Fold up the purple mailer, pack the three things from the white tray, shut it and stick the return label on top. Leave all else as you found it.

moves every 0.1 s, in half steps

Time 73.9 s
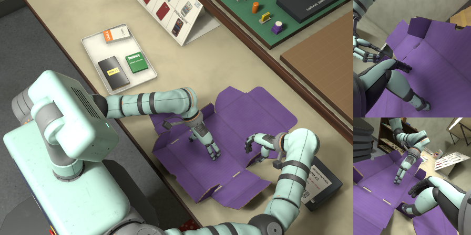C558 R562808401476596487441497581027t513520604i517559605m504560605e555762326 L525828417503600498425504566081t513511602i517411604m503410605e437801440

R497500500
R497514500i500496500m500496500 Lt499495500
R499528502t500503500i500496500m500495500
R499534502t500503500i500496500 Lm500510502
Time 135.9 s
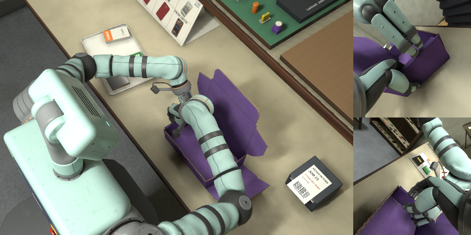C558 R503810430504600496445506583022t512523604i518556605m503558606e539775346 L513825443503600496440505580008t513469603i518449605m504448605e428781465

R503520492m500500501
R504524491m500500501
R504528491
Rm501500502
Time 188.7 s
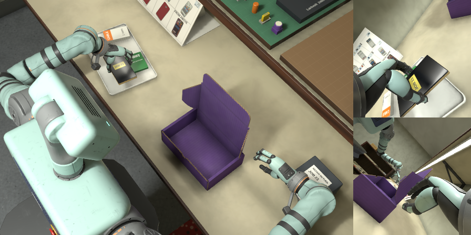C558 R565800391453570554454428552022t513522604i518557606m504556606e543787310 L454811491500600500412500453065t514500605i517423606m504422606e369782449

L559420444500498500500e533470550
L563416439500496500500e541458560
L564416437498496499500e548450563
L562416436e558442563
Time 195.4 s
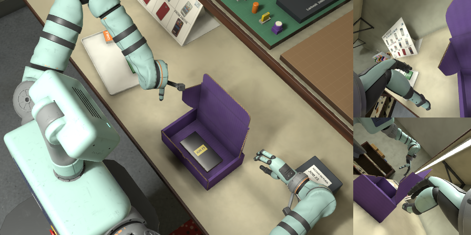C558 R565800390453569554454428552022t513522604i518557606m504556606e543787311 L492781449500600500494500400081t513510603i518411604m503410605e442693461

L459548603502466501500e470526528
L460550602502470501500
L460554599502474501500
L459554596503478500500e458562542
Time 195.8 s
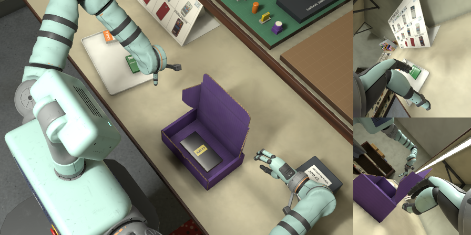C558 R565800391453570554454428552022t513522604i518557606m504556606e543787310 L483794473499600499518499402081t513510603i518411604m503410605e435700468

L458556595501480498500e450574543
L457558597501480498500e454566534
L455558598503482500500e467556523
L455558595503484500500
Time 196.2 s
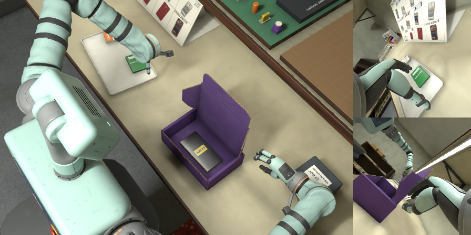C558 R565800391453570554454428552022t513522604i518557606m504556606e543787310 L475805492500600499531499405081t513510603i518411604m503410605e425714475

L456560591501484498500e476558517
L455558588503486500500e480556515
L465538561503492500500
hold
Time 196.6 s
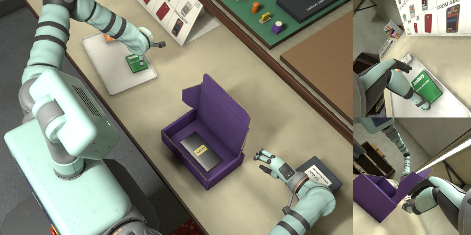C558 R565800391453570554454428552022t513522604i518557606m504556606e543787310 L467817510500600499540500408081t513510603i518411604m503410605e421724478

L495498504
hold
L498498499
L497512500
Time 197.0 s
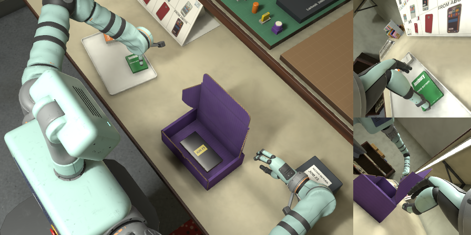C558 R565800391453570554454428552022t513522604i518557606m504556606e543787310 L466817510500600500540500408081t513510603i518411604m503410605e420724478

L494526501
L494528501
L497524500
L498514499
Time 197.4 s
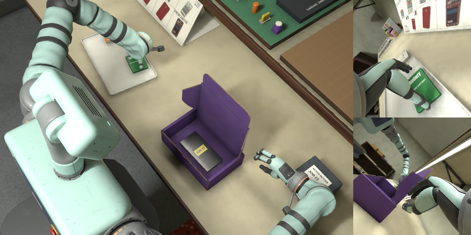C558 R565800391453570554454428552022t513522604i518557606m504556606e543787310 L466824511500600500540500408081t513510603i518411604m503410605e422728478

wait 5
L500496497
hold
hold
L502498494
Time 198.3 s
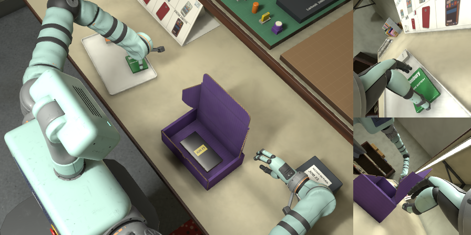C558 R565800391453570554454428552022t513522604i518557606m504556606e543787310 L466824510500600500540500408081t513510603i518411604m503410605e422728478

L502500490
L501508491
L500514497
L498510499
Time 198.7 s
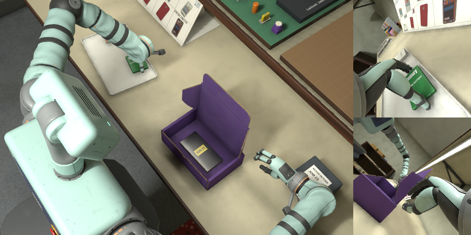C558 R565800391453570554454428552022t513522604i518557606m504556606e543787310 L466827509500600500540500408081t513510603i518411604m503410605e424730478

hold
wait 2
Lt500496501i500508501m500505500
hold
Lt500495501i500507501m500505500
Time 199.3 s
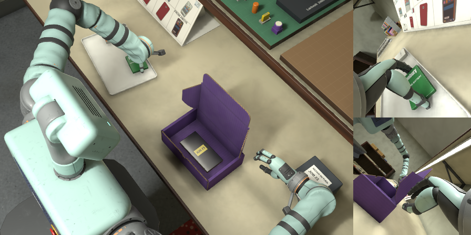C558 R565800391453570554454428552022t513522604i518557606m504556606e543787310 L466827509500600500540500408081t513509604i518416605m503414605e424730479

Lt500497500i500500501m500505500
Lt500497501m500505500
Lt499496501i500503500m500501500
Lt499491502i500508501m500501500
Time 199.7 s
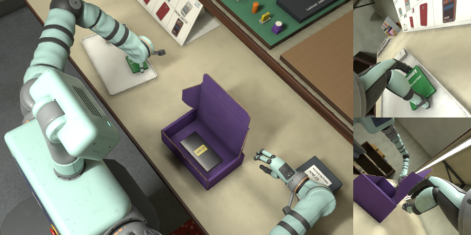C558 R565800391453570554454428552022t513522604i518557606m504556606e543787310 L466827509500600500540500408081t513509604i518415606m503416605e424730479

Lt500485503i500510501m500502501
Lt500483503i500510502m500504501
Li500510501
Lt501485502m500505500
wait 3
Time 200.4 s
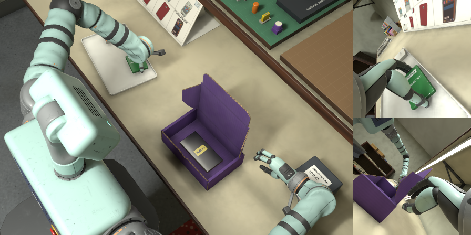C558 R565800391453570554454428552022t513522604i518557606m504556606e543787310 L466827509500600500540500408078t513507604i518417605m503416605e424730479

L498488499
L498478499
L500468497500498500500
L500464497
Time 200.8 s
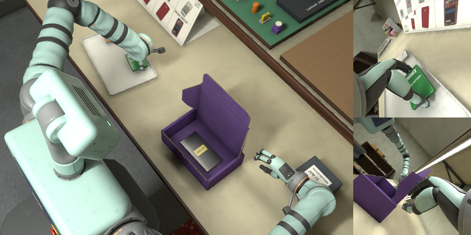C558 R565800391453570554454428552022t513522604i518557606m504556606e543787310 L466823509500600500541500409078t513507604i518417605m503416605e422728478

L500474497
hold
L498496499
hold
L500494497
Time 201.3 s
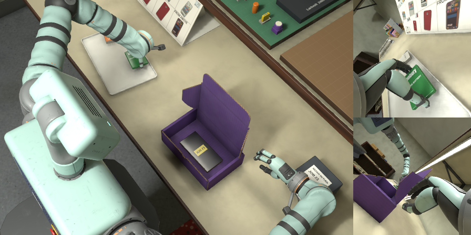C558 R565800391453570554454428552022t513522604i518557606m504556606e543787310 L466821509500600500541500409078t513507604i518417605m503416605e421726478

L504488491500502500500
L507480483500504500500
L509476477500504500500
L512474472500504500500
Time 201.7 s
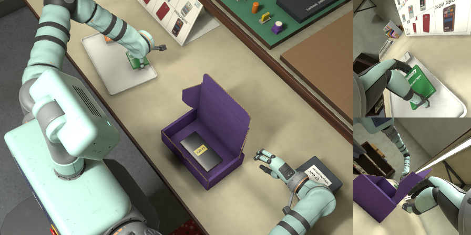C558 R565800391453570554454428552022t513522604i518557606m504556606e543787310 L468818506500600500539500408078t513507604i518417605m503416605e421724478

L518464461500506500500
L524452446500510500500
L529438430500512500500e514462490
L535426419500514500500e519452487
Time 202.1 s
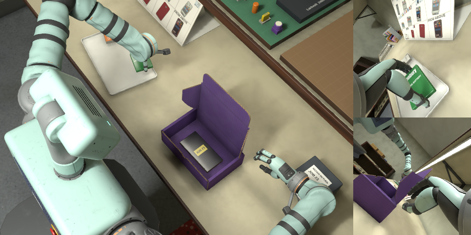C558 R565800391453570554454428552022t513522604i518557606m504556606e543787310 L472810497500600500533500406078t513507604i518417605m503416605e422718477

L538422414499516502500
L539422413499516502500
L539422413499518502500
L538422412499518502500
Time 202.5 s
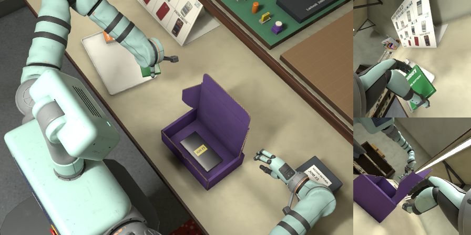C558 R565800391453570554454428552022t513522604i518557606m504556606e543787310 L482791476500600501520500402078t513507604i518417605m503416605e427708473

L538424412500520500500
L539426410498522499500
L539430406497526500500
L542438402499530502500
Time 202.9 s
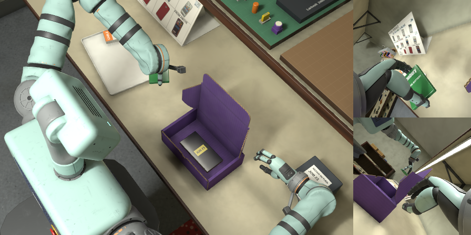C558 R565800391453570554454428552022t513522604i518557606m504556606e543787310 L490777459501600500505500400078t513507604i518417605m503416605e434696466

L547458398499536502500
L550478398499540502500
L550508408498542499500
L551536416498542499500e573536483
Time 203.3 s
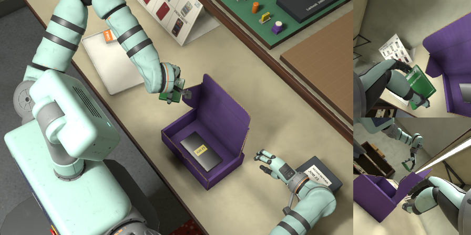C558 R565800391453570554454428552022t513522604i518557606m504556606e543787311 L500770438499600501477501403078t513507604i518417605m503416605e448692457

L552562426497542500500
L553580435498542499500t502485503i499510502
L553586439498538499500
L552590444498536499500
